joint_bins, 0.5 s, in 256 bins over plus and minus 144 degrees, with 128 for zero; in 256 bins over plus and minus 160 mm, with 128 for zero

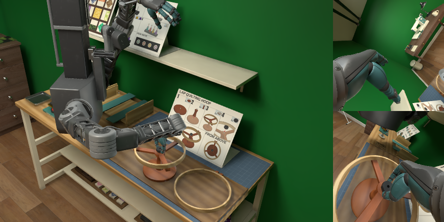R joints 114 54 -116 106 138 -76 -86, 424 -186 150, 0 -1 -100, -59 81 -1, 17, tips 15 25 124, 15 69 125, 7 44 64, -10 42 57. L joints 153 -4 -81 42 101 -80 4, 436 -115 733, 56 4 -83, -58 73 -36, 96, tips 15 12 123, 21 -106 124, 4 -106 125, -13 -107 122. Torso joints 273. Base. Camera 520 -1417 1098, -5 86 -51, 100 7 3

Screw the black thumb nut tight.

140 139 118 144 107 151 178 6 128 128 128 128 128 128 128 128 128 128 129 127 128 128 128 128 128 128 128 255 128 128 128 128 128 128 128 128 128 128 128 128 128 128 128 128
